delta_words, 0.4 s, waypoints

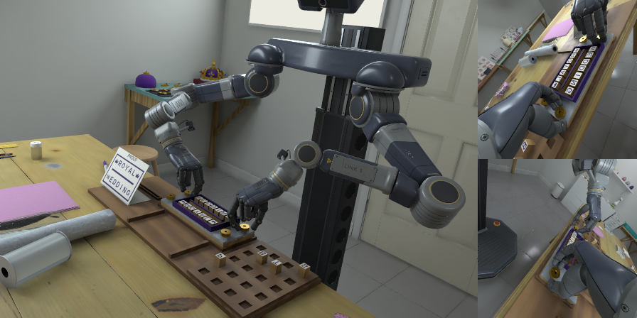R -99 478 1099, 5 100 -4, 77 -6 -63, 28, tips 15 25 124, 24 68 126, 6 67 125, -10 40 64, -22 39 57. L 68 478 916, -6 100 -1, 99 6 16, 27, tips 15 -26 124, 24 -69 126, 6 -68 125, -9 -41 59, -22 -41 53. Base. Camera 530, 3 32 95, 99 -10 0

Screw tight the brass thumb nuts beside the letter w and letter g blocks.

R left 1 down 1 near 1 ccw 39 close 9t500504500i500494500m500496501r500500503l501500501 L left 2 ccw 40 close 9t500495500i500506500m500501500r499501507l500502507 B500500500
